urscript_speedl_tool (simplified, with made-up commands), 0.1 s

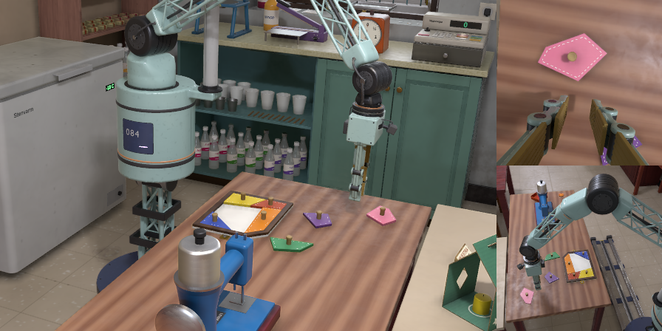R 353 770 1824, -2 100 1, -38 0 -93, 36. Camera 851, 1 36 93, 100 -4 0

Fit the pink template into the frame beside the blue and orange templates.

speedl(in_tool([0.181, -0.024, 0.026, 0.00, -0.01, -1.00]), a=5)
rq_move(202)
